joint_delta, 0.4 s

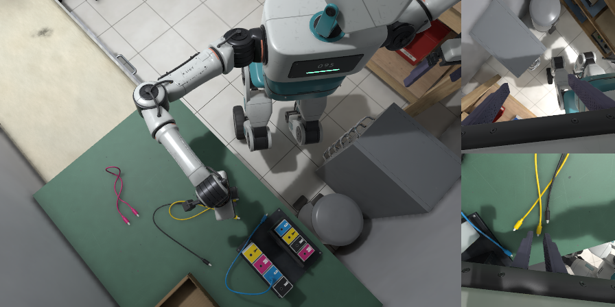R joints 107 60 -99 91 -72 90 117, 478 -318 61, -1 18 -98, -100 -8 0, 23. L joints 23 132 20 124 -32 99 -142, 226 297 245, 0 0 -100, 0 -100 0, 128. Torso joints 233. Base. Camera 582 -334 1038, -25 3 -97, 12 99 0

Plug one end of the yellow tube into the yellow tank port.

R480506494508488478497500 B500500500
